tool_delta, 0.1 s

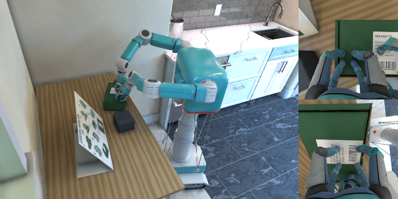R -138 970 1343, -3 100 0, 70 2 -71, 55, tips 0 -34 123, 34 0 123, 0 34 123, -34 0 124. L -145 976 1241, -50 87 0, -61 -35 71, 24, tips 0 20 123, 19 0 123, 0 -18 123, -18 0 123. Base. Camera 1870, 4 62 79, 100 -7 0

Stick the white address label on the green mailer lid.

R501502511500500500500t500500500i499500500m500500500r500500500 L498497506501500500514t500500499i500500500m500486504r486500504 B500500500
